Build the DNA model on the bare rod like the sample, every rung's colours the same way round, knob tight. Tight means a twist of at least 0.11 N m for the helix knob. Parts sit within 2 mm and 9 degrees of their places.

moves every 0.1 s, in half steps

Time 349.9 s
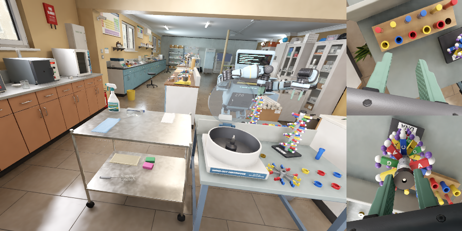C523 R700576567500600500591500541028e629539592 L755573537484597480422500563036e822547591

R500500500500494500500
R500500500
hold
hold
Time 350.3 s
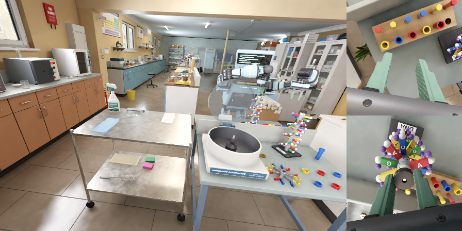C523 R700576567500600500590500544027e629539592 L755573537484597480422500563036e822547591

hold
R500502500500512500500
R500502500500520500500e497482508
R500504500500524500500
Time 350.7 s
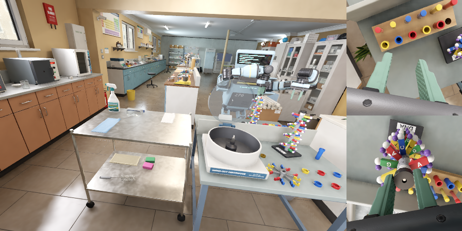C523 R700576567500600500593500537027e629538593 L755573537484597480422501563036e822547591

R500506500500526500500
hold
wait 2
R500500500500500500500
hold
